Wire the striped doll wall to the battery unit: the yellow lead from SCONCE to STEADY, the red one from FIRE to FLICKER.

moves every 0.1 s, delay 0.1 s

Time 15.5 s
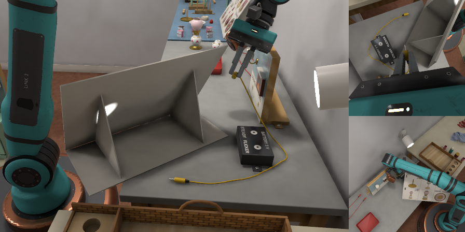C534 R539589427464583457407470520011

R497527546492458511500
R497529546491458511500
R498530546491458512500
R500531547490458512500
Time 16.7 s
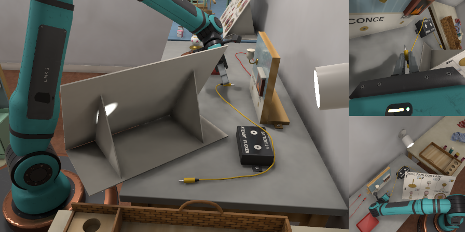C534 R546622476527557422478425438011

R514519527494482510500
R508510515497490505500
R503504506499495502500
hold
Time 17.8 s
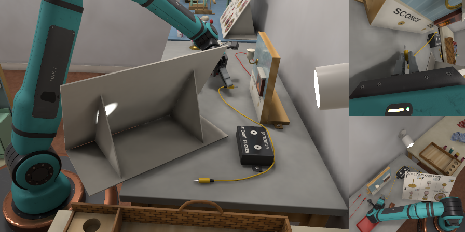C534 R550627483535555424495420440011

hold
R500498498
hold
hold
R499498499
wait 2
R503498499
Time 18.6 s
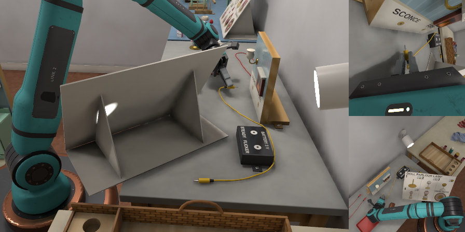C534 R550627483535555424495420440011

R507497499
R515497499
R520497498
R523498497
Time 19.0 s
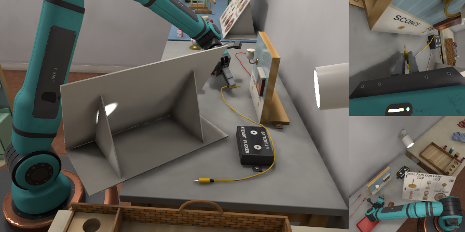C534 R554626483534555424495420440011

R523498496
R518498496
R514499497
R510499498
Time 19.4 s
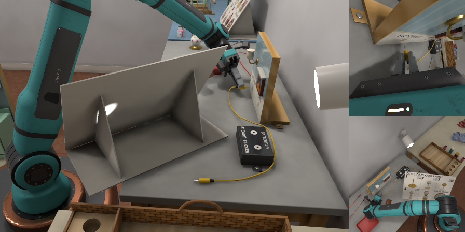C534 R561626482534555424495420440011

R508499498
R507498498
R506498498
R505498499
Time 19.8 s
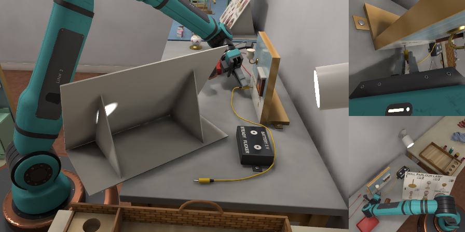C534 R564626481534555424495420440011

R504498499
hold
hold
hold
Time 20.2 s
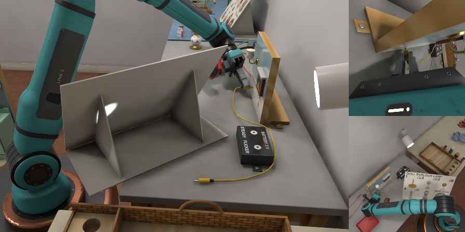C534 R565626481534555424495420440011

R501498499
R503498499
R506498499
R509498498
R510499498
R510499498
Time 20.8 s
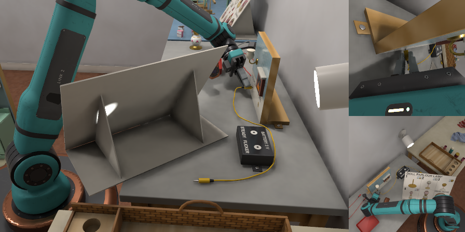C534 R566626481534555424495420440011

hold
hold
hold
R503499499
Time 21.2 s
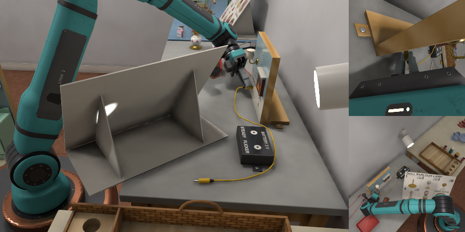C534 R567626481533555423495420440011

R501499499
R499499499
R498499499
hold
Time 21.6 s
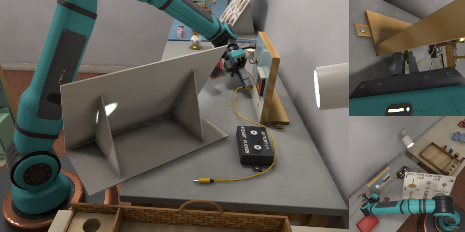C534 R567626481534555424495420440011

hold
R499498499500500500523
hold
hold
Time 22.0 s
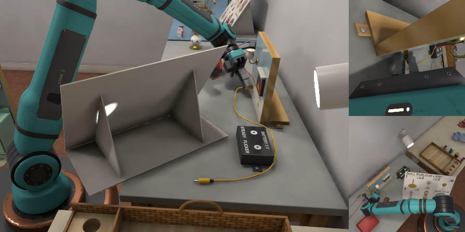C534 R567626481534555424495420440025

hold
R498498500
R497496503
R495493507
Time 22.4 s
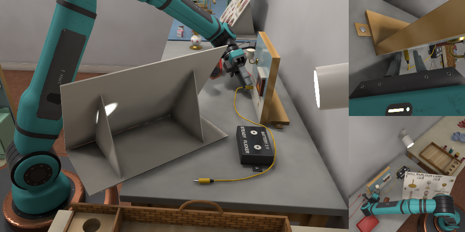C534 R566626481534555424495420440034

R492487514
R487482519502502499500
R479475517505508496500
R472471510509514492500
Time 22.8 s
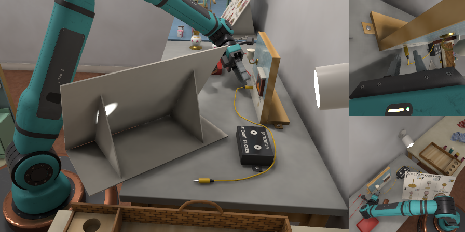C534 R562621487533556424493421439034

R466466496513523488500
R464462481516530485500
R468459465517536483500
R474456454517539482500
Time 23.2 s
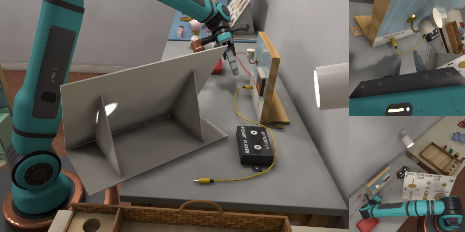C534 R552610483520564426462435434034

R481456444515541483500
R486458437514542484500
R490462432513543486500
R493465429512544487500
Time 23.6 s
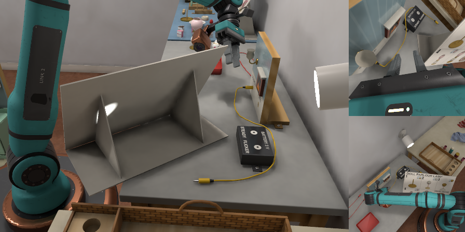C534 R547597464499575433423457452034

R496470428511544488500
R496474428511545490500
R496479428511545491500
R494484428511545492500
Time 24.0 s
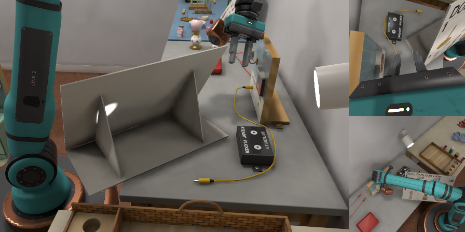C534 R546588440478584450404471493034

R491489429509545491500
R487495431507545492500
R482502434505545492500
R477510436502546492500
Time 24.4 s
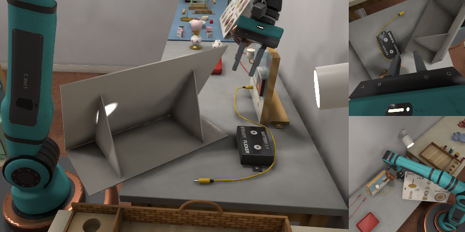C534 R542586417467590474411479540034

R470519441499546492500
R464527445496546493500
R460536450493545494500
R459543453491545496500
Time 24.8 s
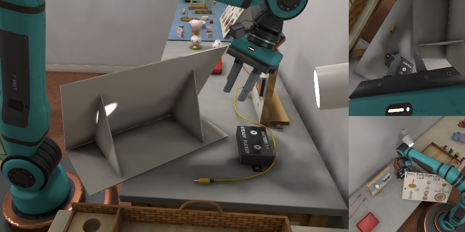C534 R532594398465593490443487581034

R461546455491545499500
R465548456491545502500
R473545457492543504500
R480541460494539505500
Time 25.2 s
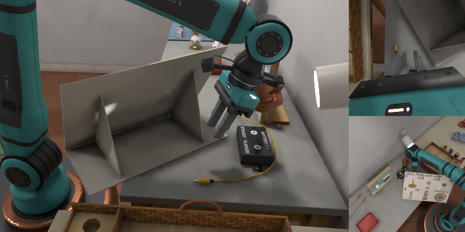C534 R520610383461592500491496600034

R488530468496530505500
R493521477497521504500
R497510487
R498504494499505501500
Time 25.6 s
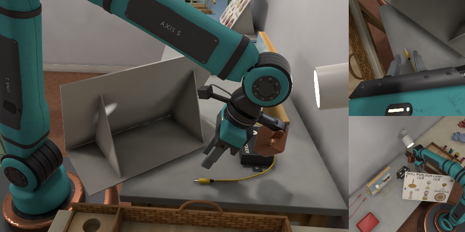C534 R517619374458590509520500598034

hold
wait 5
R500499501
R500499502
hold
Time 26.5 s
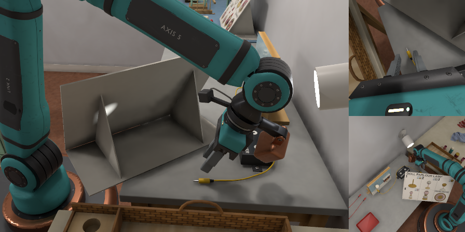C534 R517619373458590509522500598034

R499499502
hold
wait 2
R499503501
R499509502500501500500
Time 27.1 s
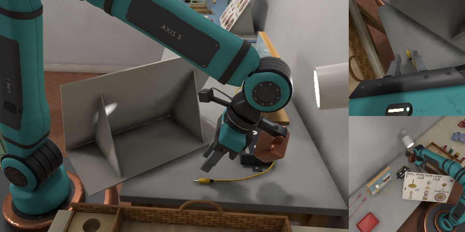C534 R517619374458590509522500598034

R499518502
R499525502500501500500
R499528502500501500500
R499527502
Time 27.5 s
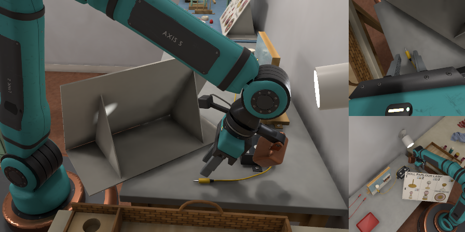C534 R517626374458590510523500597034

R499522502
R499517501
R499510501
hold
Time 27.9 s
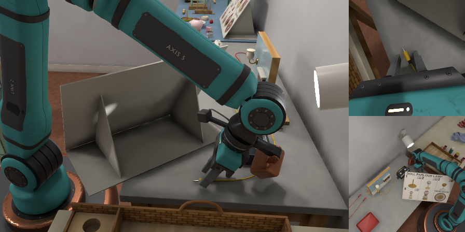C534 R517633375458590510523500597034

hold
R499500501
R499500501500501500466
hold
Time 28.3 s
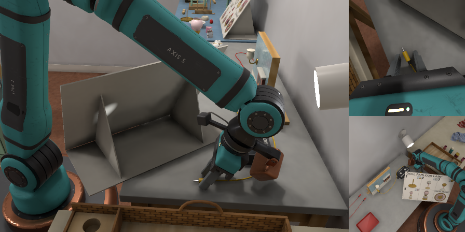C534 R517634375458590510523500597031

hold
R499500500500500500500
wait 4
R499495501
R500489501500499499500
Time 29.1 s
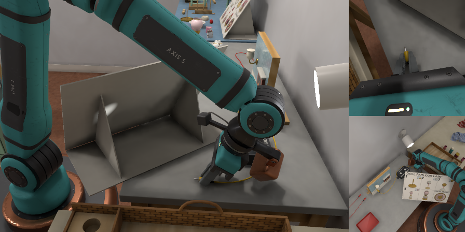C534 R517634375458590510524500597011

R501480503502498497500
R504474506504495494500
R508476512509490489500
R513481518514485485500
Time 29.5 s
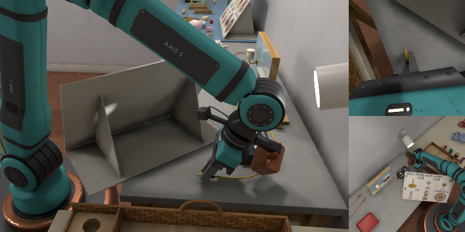C534 R518628376461591511520496598011

R518489524519480480500
R521493529521476476500
R524494532522474473500
R525492533522474472500
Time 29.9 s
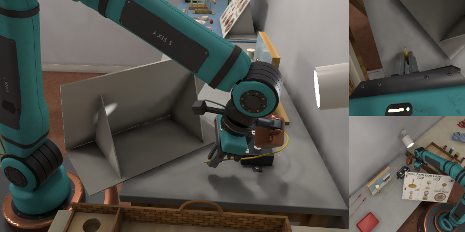C534 R524625384478595524494474596011

R528489533522475470500
R529486533522475469500
R531483532521476468500
R531480531521477468500
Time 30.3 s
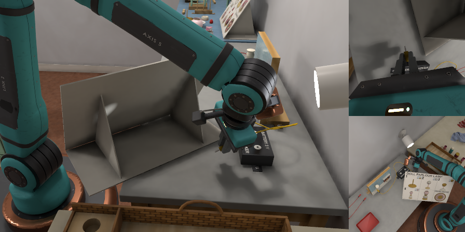C534 R533621394499590543455461580011

R532479530520478467500
R532479529520478466500
R531480527520479465500
R530481525520480465500
